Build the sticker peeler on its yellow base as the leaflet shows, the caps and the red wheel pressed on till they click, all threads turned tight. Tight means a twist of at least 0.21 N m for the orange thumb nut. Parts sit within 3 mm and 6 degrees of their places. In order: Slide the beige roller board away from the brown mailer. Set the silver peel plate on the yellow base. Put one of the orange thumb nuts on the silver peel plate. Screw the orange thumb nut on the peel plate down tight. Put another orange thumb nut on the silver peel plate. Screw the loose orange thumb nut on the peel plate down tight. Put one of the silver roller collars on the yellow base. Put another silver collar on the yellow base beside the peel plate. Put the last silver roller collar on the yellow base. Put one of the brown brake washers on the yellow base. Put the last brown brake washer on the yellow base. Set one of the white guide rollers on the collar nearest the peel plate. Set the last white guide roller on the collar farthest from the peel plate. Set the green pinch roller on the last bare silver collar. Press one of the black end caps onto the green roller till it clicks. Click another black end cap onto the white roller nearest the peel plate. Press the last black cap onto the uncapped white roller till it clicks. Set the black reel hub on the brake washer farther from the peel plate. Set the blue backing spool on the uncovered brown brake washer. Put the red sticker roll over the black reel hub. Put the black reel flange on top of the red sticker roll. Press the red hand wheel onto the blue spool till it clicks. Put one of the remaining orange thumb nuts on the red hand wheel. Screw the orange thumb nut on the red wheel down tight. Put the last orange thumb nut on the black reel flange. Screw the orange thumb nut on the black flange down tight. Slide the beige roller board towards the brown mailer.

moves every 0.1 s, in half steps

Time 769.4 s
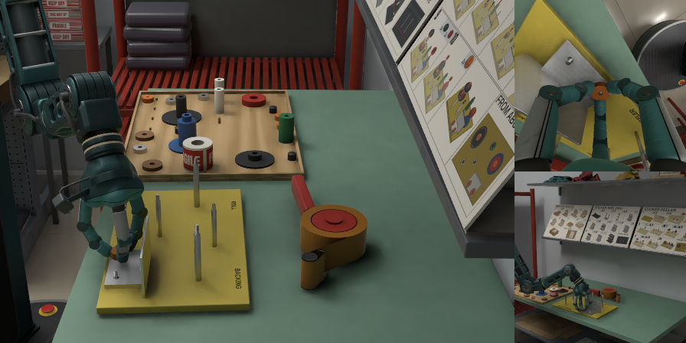C526 R447664512504600500463502593020t500482651i516509651m484509651e406632580

R500498500498526499500t500531480
R500498503498528499500
R500498503501528498500
R502498501501528498500
R502498501501520498500
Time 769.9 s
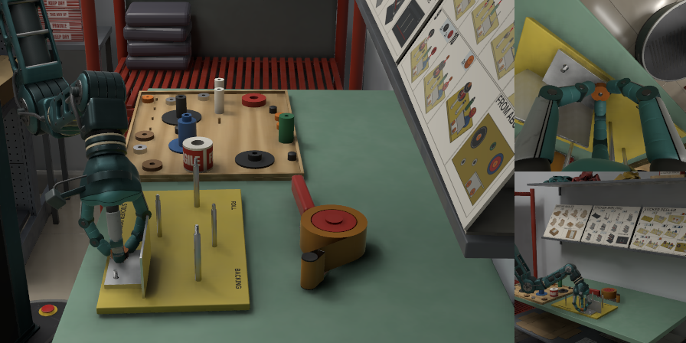C526 R447663511504600498483502599021t500483651i516509652m482510652e407632580

hold
hold
Rt500523487i469483477m531482478
Rt500508496i488493494m512493494
Rt500499500i501500500m500500501
R502500504500506497500t500499500m499500500
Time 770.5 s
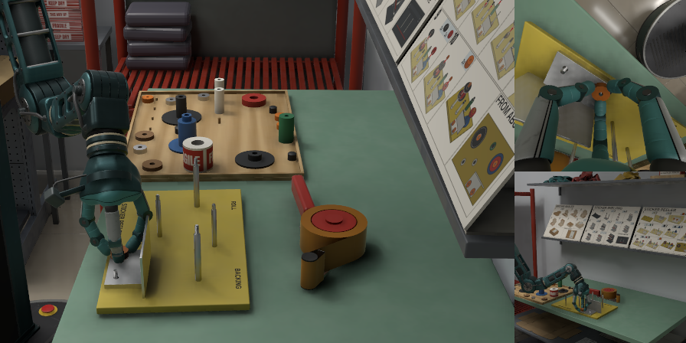C526 R447663512504600498486502599023t500482651i517510652m482511652e408631580

R500500503t500499500i501501500m499501500
Rt500499499i501501499m498501499
Rt500498499i502501499m497502500
Ri502501499m498501500
Ri502501500
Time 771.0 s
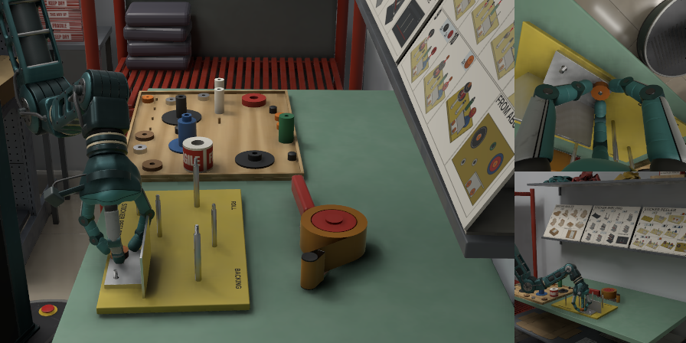C526 R447663512505600498488503599030t500478651i520512651m479512652e408632581

Rt500499500
Rt500498501i501501501
R500500500500490500500t500497502m499501501
R500500500500480500500
R500500500500474500500
R500500500500472500500
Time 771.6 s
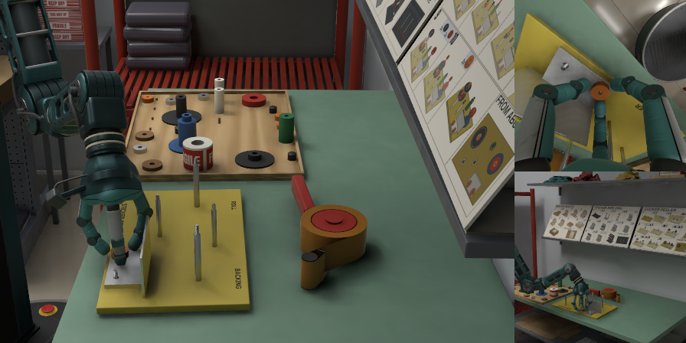C526 R447663512505600498477503597034t500475653i522513652m478513653e407632580

R500500500500472500500
R500500500500474500500
R500500500500484500500
hold
hold
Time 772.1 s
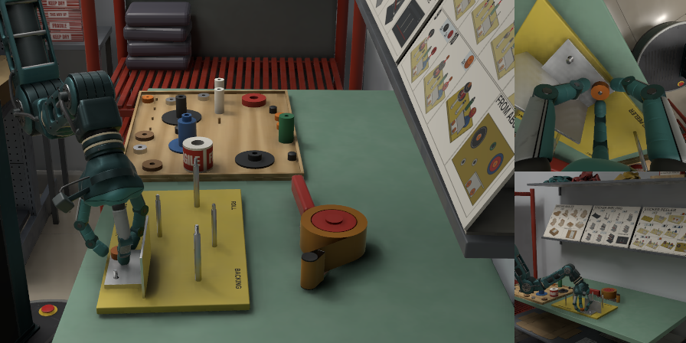C526 R447663512505600499460503592034t500475653i522513652m478513653e406632580

Rt500504500i498499500m503498500
Rt500506500i496498500m505497500
Rt500506500i496498500
Rt500506500i496497500m505497500
Rt500501499i496497500m503498499
R500502500t500508497i492496497m509495496
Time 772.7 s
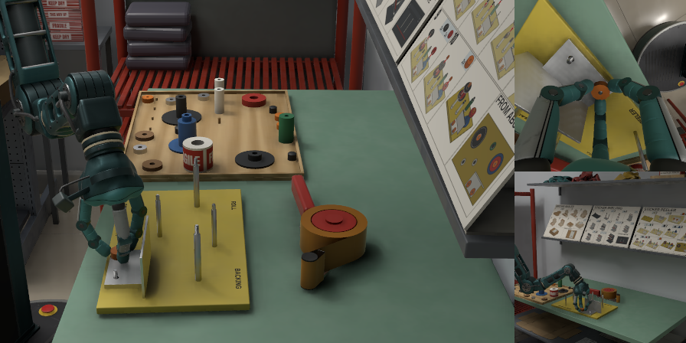C526 R447663512505600499461503592025t500480654i518511653m482510653e406632580

Rt500521489i477487485m524486484
Rt500532480i465480471m536479471
R500500500500502500500t500534477i462478466m539477465
R500500500500510500500t500533478i463478467m539478466
R500500500500520500500i463479468
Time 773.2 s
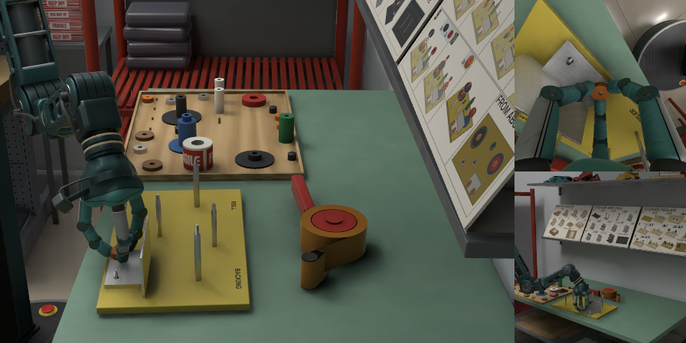C526 R447663512505600499463503593020t500482652i516509651m484509652e406632580

R500500503500526500500t500532479
R500500503500528500500
R500500503501528498500
R500500503501528498500
R503500503501520498500
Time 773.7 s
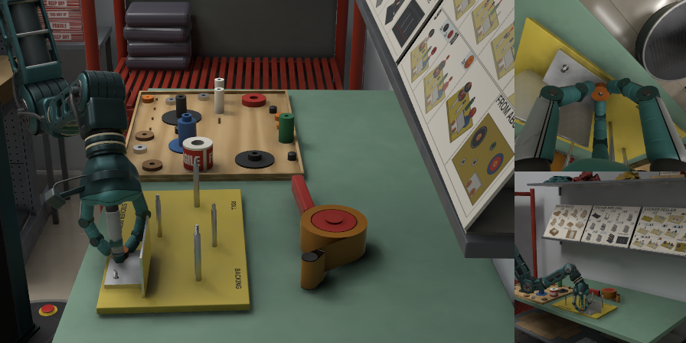C526 R447663512504600498483503599021t500483652i516509652m483510652e407632580

R503500503
hold
hold
Rt500517492i478488487m523487487
Rt500499500i499500500m501500500
Ri501500500m499500500
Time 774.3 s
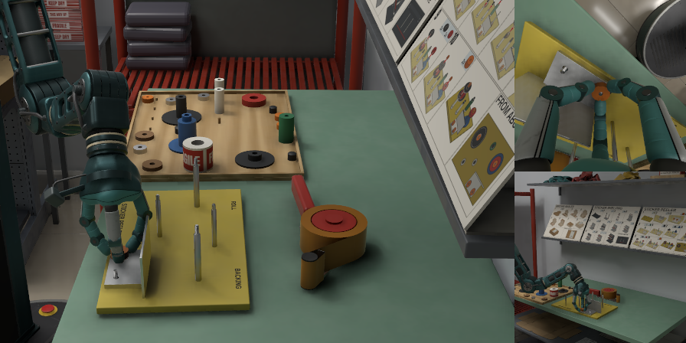C526 R447663512504600498486502599024t500481652i518510653m482510652e408632580

Rt500499500i501501500m499501500
Rt500499499i501501499m498501500
Rt500498499i502501499m498501500
Rt500495500i504502500m495503500
Rt500495500
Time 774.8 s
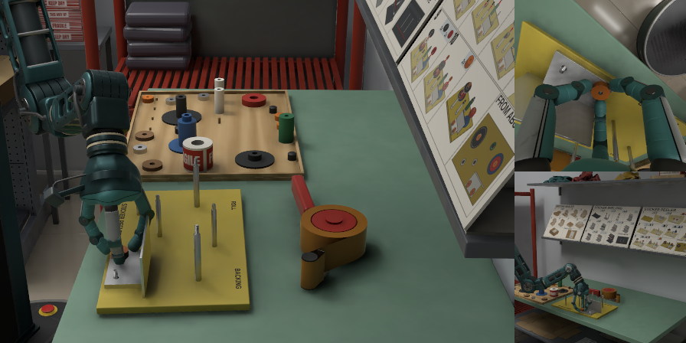C526 R448663512505600498488502599030t500478652i520512652m480512652e408632580

Ri502501500m495503500
Rt500499500
R500500500500494500500
R500498500500484500500t500500501m501500501
R500498500500476500500i499500500m501500500
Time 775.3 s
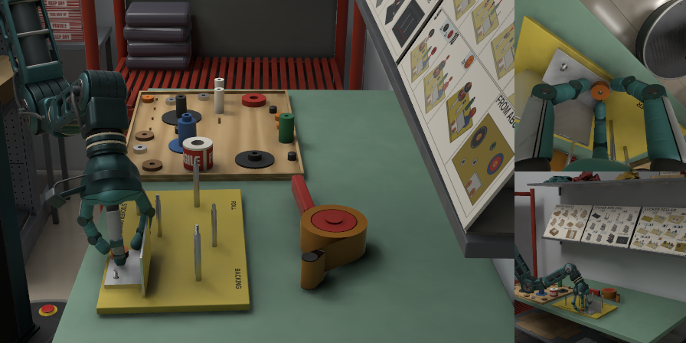C526 R448663512505600499483502599037t500474652i522513652m475514652e407632580

R498500499500474500500t500506498i491495497m509495497
R500500500500474500500t500500499i500500501m502499500
R500500500500474500500t500499500i502501501
R500498500498478499500
hold
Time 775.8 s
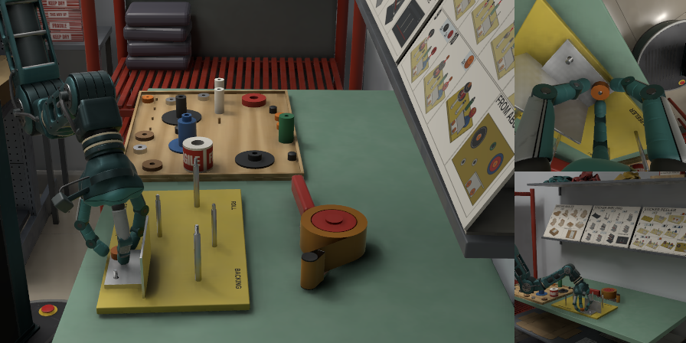C526 R447663512505600499461503592034t500475652i522513652m478513652e406632580

R500500500
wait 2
Rt500504500i496498500m504498500
hold
Rt500504500i496497500m504497500
Rt500504500i495497500m504497500
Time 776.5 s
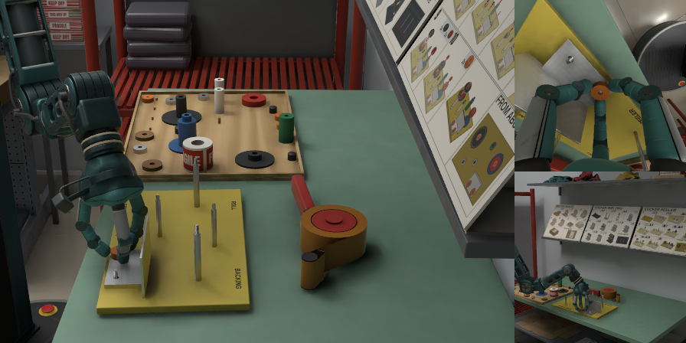C526 R447663512505600499461503592027t500478652i519511653m481511653e405632580

Rt500504500m505497500
Rt500506498i492495496m508495496
Rt500518490i476486484m524486484
Rt500529481i464479470m536479470
R500500500500506500500t500531479i462478466m538478466
R500498500500516500500i462478467m537478467
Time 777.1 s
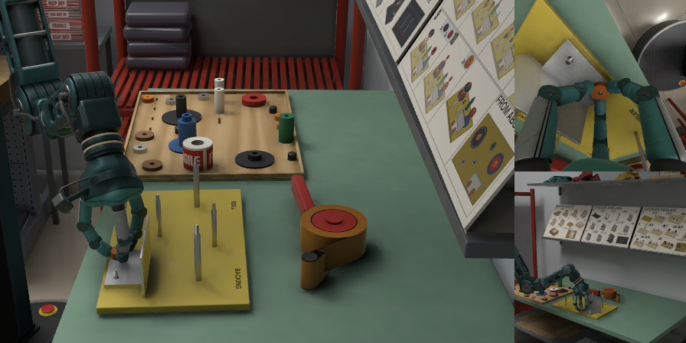C526 R447663512505600499461503592021t500481651i516509652m484509652e405632580

R500498500500524500500
R500498500500528500500t500529481
R502498501500524500500
R502498501500516500500
hold
